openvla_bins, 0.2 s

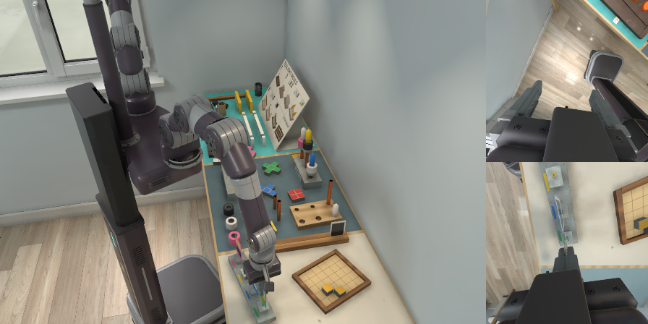R 56 369 1223, 4 78 62, 93 -25 26, 4. L -484 -390 1910, 4 79 61, 54 50 -68, 94. Base. Camera 1978, -4 -79 -61

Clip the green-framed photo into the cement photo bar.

128 134 133 128 128 128 13 128 128 128 128 128 128 255 128 128 128
